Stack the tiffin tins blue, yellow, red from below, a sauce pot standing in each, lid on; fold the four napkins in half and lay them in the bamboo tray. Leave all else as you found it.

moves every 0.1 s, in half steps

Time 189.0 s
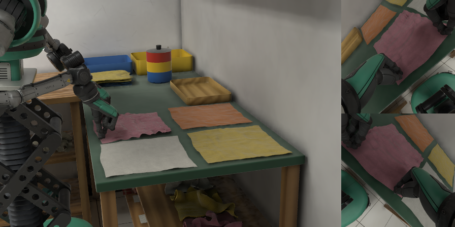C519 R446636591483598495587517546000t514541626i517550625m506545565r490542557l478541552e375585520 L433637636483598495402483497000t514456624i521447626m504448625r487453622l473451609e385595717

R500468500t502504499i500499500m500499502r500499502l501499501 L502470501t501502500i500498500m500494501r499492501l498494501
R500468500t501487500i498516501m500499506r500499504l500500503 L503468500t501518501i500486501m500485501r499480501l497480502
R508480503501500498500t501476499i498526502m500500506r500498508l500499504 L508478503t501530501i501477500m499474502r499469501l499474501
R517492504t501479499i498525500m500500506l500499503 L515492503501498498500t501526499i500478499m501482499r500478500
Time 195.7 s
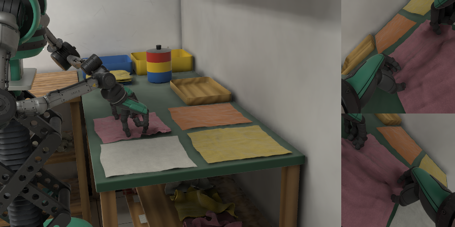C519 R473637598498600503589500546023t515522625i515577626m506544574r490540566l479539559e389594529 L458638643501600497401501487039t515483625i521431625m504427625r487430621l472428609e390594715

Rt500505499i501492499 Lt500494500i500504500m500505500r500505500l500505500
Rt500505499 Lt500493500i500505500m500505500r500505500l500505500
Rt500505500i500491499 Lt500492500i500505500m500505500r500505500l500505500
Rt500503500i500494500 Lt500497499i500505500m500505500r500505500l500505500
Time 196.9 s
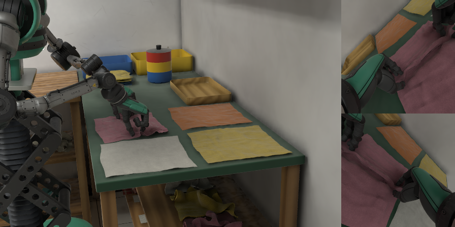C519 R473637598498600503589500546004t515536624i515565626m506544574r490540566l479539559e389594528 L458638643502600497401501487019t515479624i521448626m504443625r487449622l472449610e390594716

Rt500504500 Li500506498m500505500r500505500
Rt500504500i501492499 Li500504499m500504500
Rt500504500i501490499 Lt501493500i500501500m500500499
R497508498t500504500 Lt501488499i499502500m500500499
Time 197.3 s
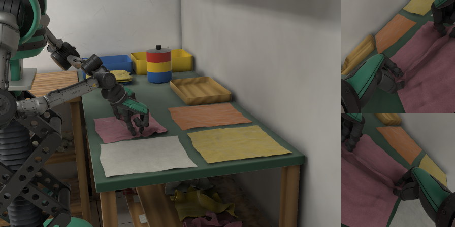C519 R473637598498600503589500546000t515540625i516560627m506544574r490540566l479539559e389594528 L458638643501600497401501487014t515478624i521452625m504446624r487453622l473451609e390594716

Rt500505500i501492499 Lt501485498i499505498m500501499
Rt500505500i501491499 L502506501t501486498i499506498m500503500
Lm500503500
Rt499505499i501491498 Lt501492498i500504498
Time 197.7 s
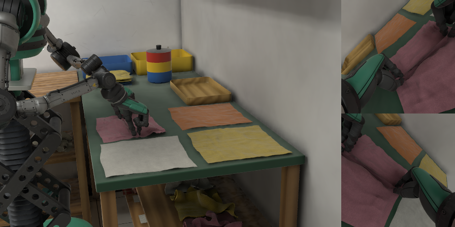C519 R473637598498600503589501546000t515542626i516557627m506544574r490540566l479539559e389594528 L458638643501600497401500487003t515470624i520455624m504448624r487453622l473451609e390594715

Rt500505498 Lt501491498m500503500
Rt500510496i502487496m500500498r500501498l500500498 L502506501
Rt501513496i503484495m500500497r500500497
R498510499t501513496m500500497l501500497 Lt501490498m500502500
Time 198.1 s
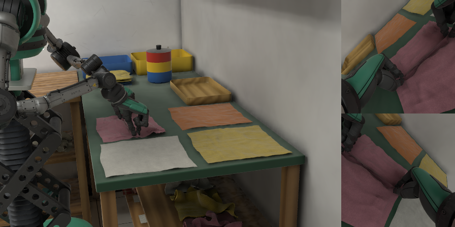C519 R473637598497600503589501546000t516542625i516555627m506544572r490540564l479539558e389594528 L458638643501600497401501487001t515470624i521457623m504450624r487453622l473451609e390594715

Rm500500497r500500497
R497508498m500500497r500500497l501501497
Rm500500497r500500497
Rm500500497r500500497l500500498
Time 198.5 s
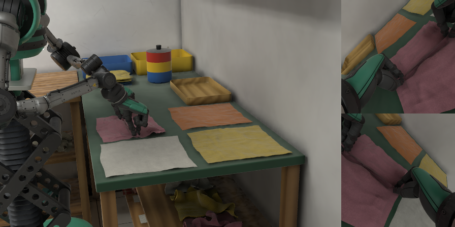C519 R473637598497600503589501546000t516542626i517555627m506544568r491540561l479540555e389594528 L458638643501600497401500487001t515470624i521457623m504451624r487453622l473451609e390594715

Rm500500497r500500497l500500498
Rm500500497l500500498
Rm500500497r499501498
Rr499501498l500501499
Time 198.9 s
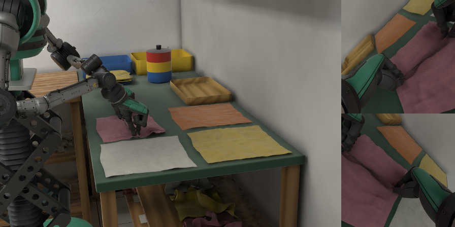C519 R473637598497600503589501546000t516542626i517555627m506544564r490540558l479540552e389594528 L458638643501600497401500487001t515470624i521456623m504451624r487453622l473451609e390594715

Rm500501498l500501499
Rr500501499l500501499
Rl500501499
Rr500501499
R498506499r500501499 L502504501
R498504499r500501499 L502500501
R498498499r500502499 L502494501
R498492499 L500488500t501490497m500501499
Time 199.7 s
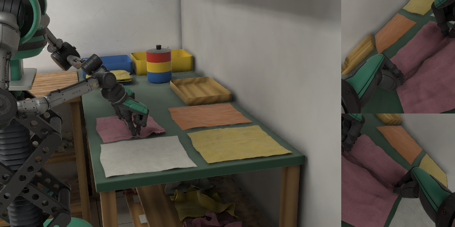C519 R472637597497600503589502546000t516542626i517555627m506545563r490542556l478542551e389594528 L458638643501600497401500487000t515469624i521456623m504451624r487453622l473451609e390594715

R498486499t500514495 L499484502
R499482502 L499484502
R500482500 L500482500t501490498m500501500
R500484500 L500482500
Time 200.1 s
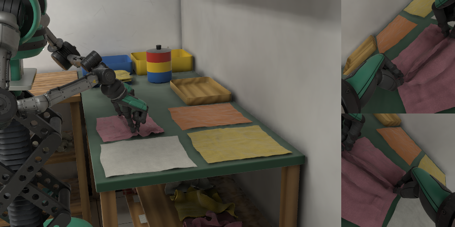C519 R472634597497600503589502546000t516541626i517555627m506545563r490543556l478542551e390593528 L458635643501600497401501487000t515469624i521456623m504452624r487453622l473451609e391594716

R500484500 L500484500
R500482500 L500484500t501489498
R500482500 L500482500m500502499
R500484500 L500482500
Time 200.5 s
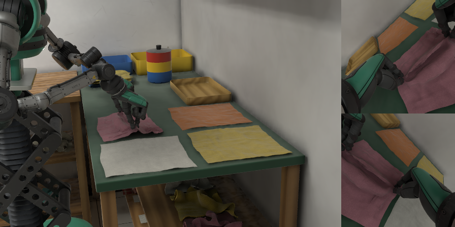C519 R472630597497600503589502546000t516541626i517555627m506545563r490543556l478542551e390593527 L458631643501600497401501487000t515468624i521456623m504452624r487453622l473451609e391593716

R500484500 L500486500
R500486500 L498488499t501489497
R500488500 L498488499
R500492500 L500490500
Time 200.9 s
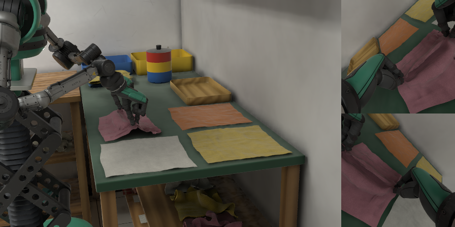C519 R472628597497600503589502546000t516541626i517555627m506545563r490543556l478542551e391592527 L458628643501600497401501487000t515468625i521455624m504452624r487453622l473451609e392593716

hold
R500498500 L500498500
hold
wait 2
R500494500 L500494500
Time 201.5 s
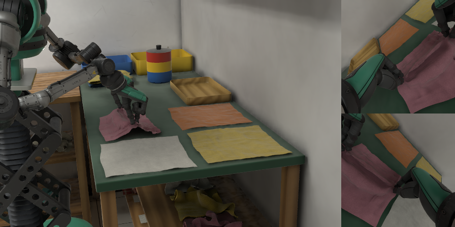C519 R472627597497600503589502546000t516541626i517555627m506545563r490543556l478542551e392592527 L458628643501600497401501487000t515468625i521455624m504452624r487453622l473451609e392593716

R500486500 L500486500
R500478500 L500478500
R500472500 L500472500
R500468500 L500468500
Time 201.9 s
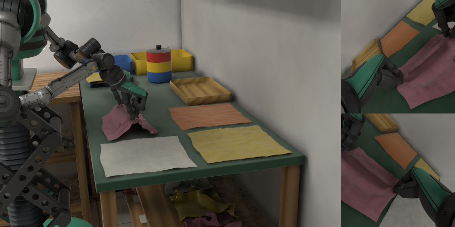C519 R472622597497600503589502546000t516541626i517555627m506545563r490543556l478542551e393592527 L458623643501600497401501487000t515468625i521455624m504452624r487453622l473451609e393592715

R500468500 L500468500e516492502
R500470500 L500470500
R502470501 L500470500
R504468501 L502470501
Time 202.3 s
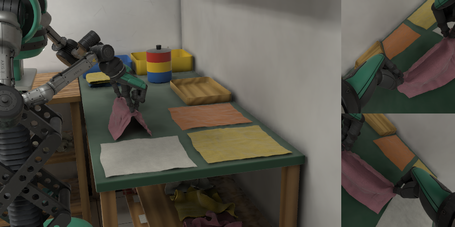C519 R473616598497600503589502546000t516541626i517555627m506545563r490543556l478542551e395592526 L458617643501600497401501487000t515468625i521455624m504452624r487453622l473451609e396591715

R504470501 L504470501
R506472502 L506470502
R510472503 L509472501
R514472505 L512474504
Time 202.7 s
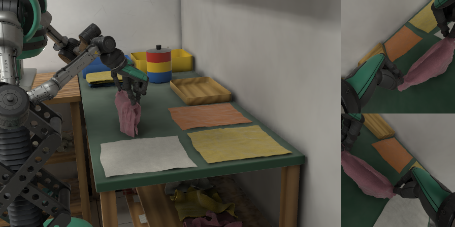C519 R474610598497600503589502546000t516541626i517555627m506545563r490543556l478542551e399591527 L459611643501600497401501487000t515468625i521455624m504452624r487453622l473451609e399590714

R515474503 L517474504
R517476504 L518474506
R517476504 L517474504
R517478504 L515478503
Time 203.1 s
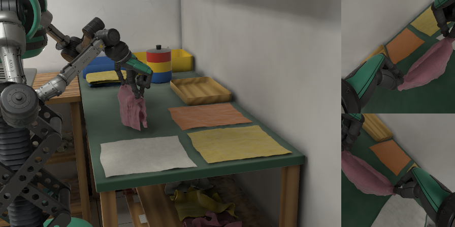C519 R478605599497600503589502546000t516541626i517555627m506545563r490543556l478542551e405591528 L463605644501600497401501487000t515468625i521455624m504452624r487453622l473451609e402589714

R513480502 L513480502
R510486503 L510486503
R506490502 L506490502
R503494502 L503494502
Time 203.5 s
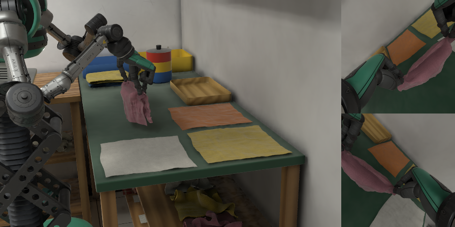C519 R480602599497600503589502546000t516541626i517555627m506545563r490543556l478542551e409591530 L465603644501600497401501487000t515468625i521455624m504452624r487453622l473451609e403587713

hold
hold
hold
hold
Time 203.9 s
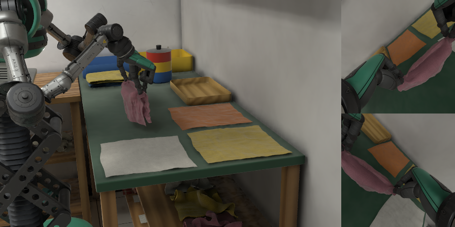C519 R480602599497600503589502546000t516541626i517555627m506545563r490543556l478542551e409591530 L465603644501600497401501486000t515468625i521455624m504452624r487453622l473451609e404587713

hold
hold
hold
hold
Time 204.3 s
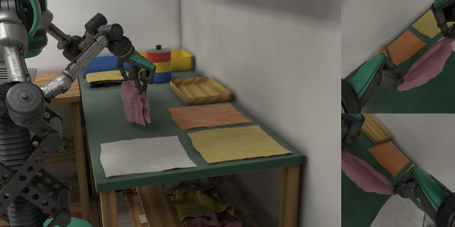C519 R480602599497600503589502546000t516541626i517555627m506545563r490543556l478542551e409591530 L465603644501600497401501486000t515468625i521455624m504452624r487453622l473451609e404587713

hold
hold
hold
hold
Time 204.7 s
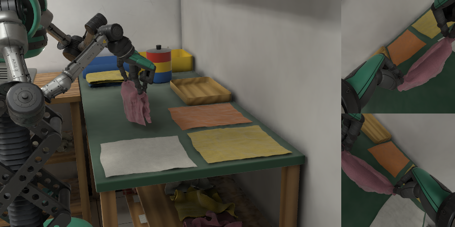C519 R480602599497600503589502546000t516541626i517555627m506545563r490543556l478542551e409591530 L465603644501600497401501486000t515468625i521455624m504452624r487453622l473451609e404587713

hold
hold
B503499508
B510497525
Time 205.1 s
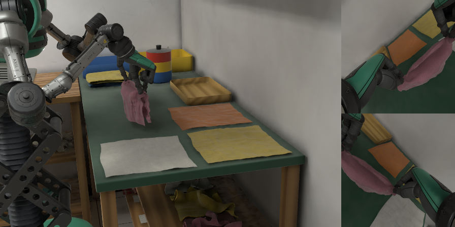C519 R480602601497600503588501547000t516541626i517555627m506545563r490543556l478542551e410591530 L465603646501600497401501485000t515468625i521455624m504452624r487453622l473451609e403587713

B517494543
B521493552
B520493550
B516495538
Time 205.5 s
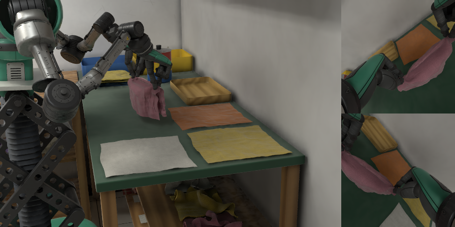C519 R492602616496600502581502559000t516541626i517555627m506545563r490543556l478542551e430591536 L471603659501600497404500471000t515468625i521455624m504452624r487453622l473451609e399587717

B508498519
hold
hold
hold
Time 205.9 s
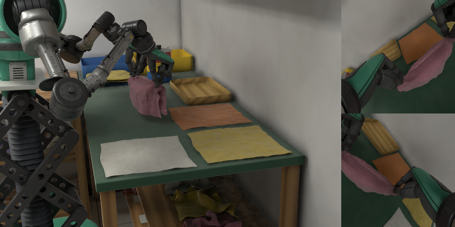C519 R492602619496600502580502561000t516541626i517555627m506545563r490543556l478542551e435591538 L470603661502600497405501470000t515468625i521455624m504452624r487453622l473451609e398587718

hold
hold
hold
hold
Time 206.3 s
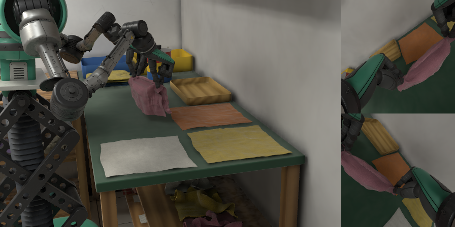C519 R493602619496600502580502560000t516541626i517555627m506545563r490543556l478542551e435591538 L471603661502600497405501470000t515468625i521455624m504452624r487453622l473451609e398587718

hold
hold
hold
hold
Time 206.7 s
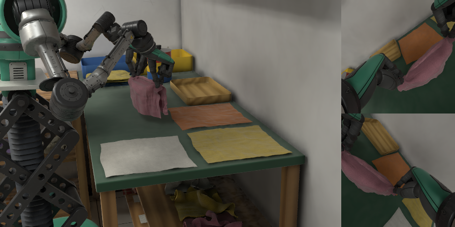C519 R493602619496600502580502560000t516541626i517555627m506545563r490543556l478542551e435591538 L471603661502600497405501470000t515468625i521455624m504452624r487453622l473451609e398587718

hold
hold
hold
hold
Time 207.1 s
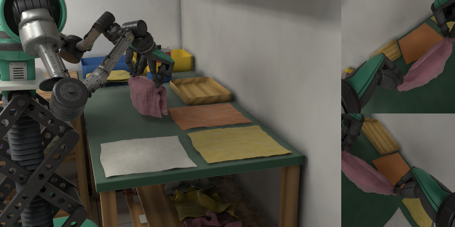C519 R493602619496600502580502560000t516541626i517555627m506545563r490543556l478542551e435591538 L471603661502600497405501470000t515468625i521455624m504452624r487453622l473451609e398587718

hold
hold
hold
hold
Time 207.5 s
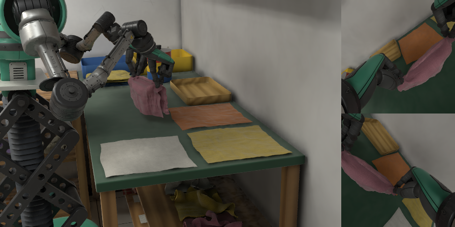C519 R493602619496600502580502560000t516541626i517555627m506545563r490543556l478542551e435591538 L471603661502600497405501470000t515468625i521455624m504452624r487453622l473451609e398587718

hold
hold
hold
hold
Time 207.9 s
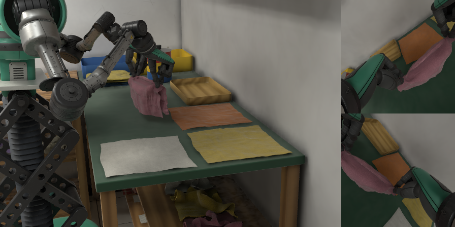C519 R493602619496600502580502560000t516541626i517555627m506545563r490543556l478542551e435591538 L471603661502600497405501470000t515468625i521455624m504452624r487453622l473451609e398587718

hold
hold
hold
hold
hold
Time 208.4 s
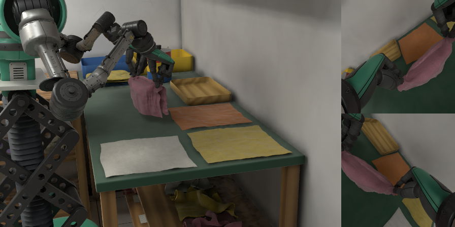C519 R493602619496600502580502560000t516541626i517555627m506545563r490543556l478542551e435591538 L471603661502600497405501470000t515468625i521455624m504452624r487453622l473451609e398587718

hold
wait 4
R501500513501502498500 L502500514
R500500527501504498500 L505500528501502498500
R502500543501506496500 L509500546501504496500
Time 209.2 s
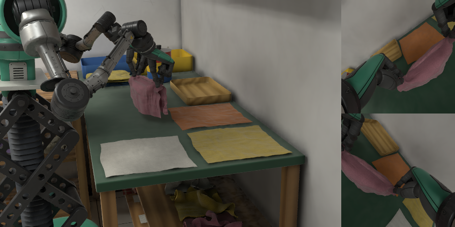C519 R493602621497600503580501559000t516541626i517555627m506545563r490543556l478542551e436592540 L471603663502600498405501470000t515468625i521455624m504452624r487453622l473451609e397587719

R502500556502508494500 L510502559502504494500
R502500560502508494500 L510502566502504494500
R502500560502508494500 L510500566502504494500
R502500560503508492500 L511500564502504494500
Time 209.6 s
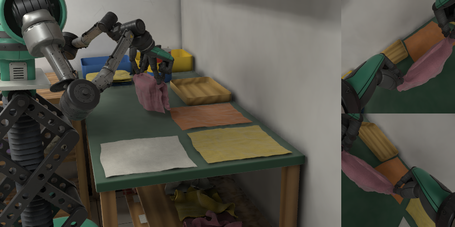C519 R494602633501600504584497555000t516541626i517555627m506545563r490543556l478542551e440595550 L473603676506600498404505473000t515468625i521455624m504452624r487453622l473451609e390585727

R502502560505508493500 L514500564502502494500
R502500560503508495500 L514502564502504494500
R502500560502508494500 L513502565502504494500
R500500562502508494500 L510502566501504496500e465474532
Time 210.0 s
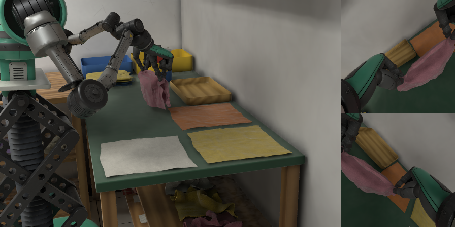C519 R494602646505600505586493550000t516541626i517555627m506545563r490543556l478542551e443597561 L476604689510599500403510476000t515468625i521455624m504452624r487453622l473451609e382581734

R500502562503508492500 L511500564501504496500
R503500561503508492500 L513500565502504494500t501490497
R502502560503508495500 L513500565502502494500
R502500560503508495500 L511502564502502494500
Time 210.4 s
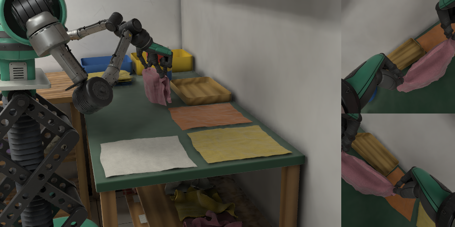C519 R495603658510599507589488544000t516541626i517555627m506545563r490543556l478542551e445598572 L479604703513599500403513478000t515468624i521455624m504452624r487453622l473451609e376576739

R502502560502508494500 L511502564502504494500
R502502560503508492500 L511500564502504494500
R502500560505510493500e515488545 L513500565502504494500
R502500560503510495500e532474538 L514502564502504494500
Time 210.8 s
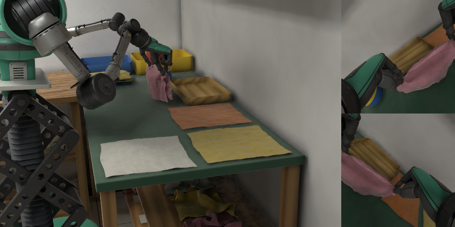C519 R495603671515599508591483539000t516541626i517555627m506545563r490543556l478542551e446597583 L482604716517598501403517481000t515468624i521455624m504452624r487453622l473451609e371573742

R503500558502508494500e540468533 L512500562502504494500
R503502551502506494500e525476535 L510500556502504494500
R502502543503506495500e509488536 L508500547
R500500534502504497500 L506500536502502497500
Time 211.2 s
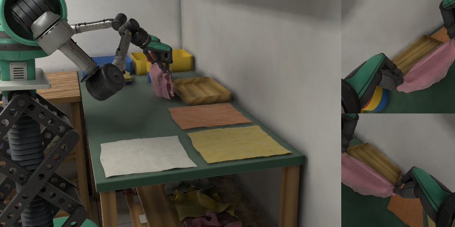C519 R496604682519598508592479533000t516541626i517555627m506545563r490543556l478542551e452592590 L484604728521598501403521484000t515468624i521455624m504452624r487453622l473451609e368570744

R500498524501504498500 L504500525
R501498513501502498500 L502498514
hold
hold
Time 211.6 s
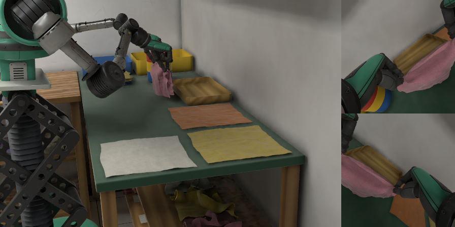C519 R496603686520598509592478532000t516541626i517555627m506545563r490543556l478542551e451591594 L485604732522598502404522485000t515468624i521455624m504452624r487453622l473451609e368569744

hold
hold
hold
hold
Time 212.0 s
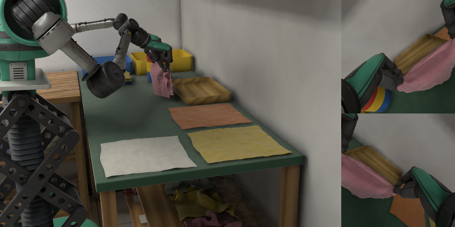C519 R496603686520598509592478532000t516541626i517555627m506545563r490543556l478542551e451591593 L485604732522598502404522485000t515468624i521455624m504452624r487453622l473451609e368569744

R500498500
Re503506502 L500498500e499500504
R500496500e507514505 L500496500e501506508
Re510524510 Le501516508
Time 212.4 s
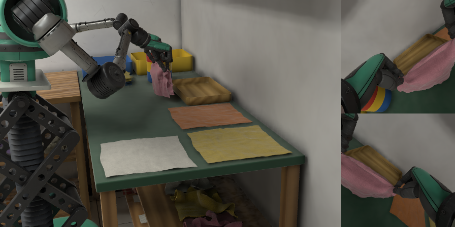C519 R496603686520598509592478532000t516541626i517555627m506545563r490543556l478542551e452593594 L485604732522598502404522485000t515468624i521455624m504452624r487453622l473451609e368569745

Re514528512 Le503524510
Re515532513 Le505526511
Re516534516 Le505528511
Re516532516 L498498499e505528511
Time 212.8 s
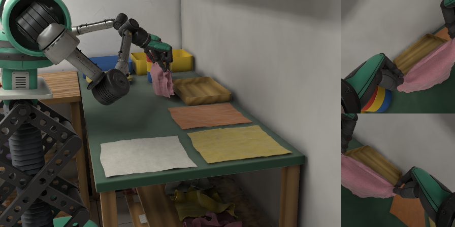C519 R496603686520598509592478532000t516541626i517555627m506545563r490543556l478542551e455599596 L485604732522598502404522485000t515468624i521455624m504452624r487453622l473451609e369575747

R500498500e516530516 Le506524509
R500500500e514524512 L500500500e504520508
Re509516509 Le504514505
L500500500
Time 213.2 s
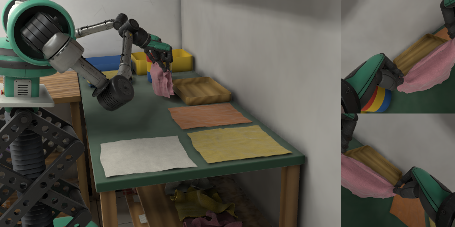C519 R496603686520598509592478532000t516541626i517555627m506545563r490543556l478542551e457604599 L485604732522598502404522485000t515468624i521455624m504452624r487453622l473451609e370579749

hold
L498500499
hold
hold
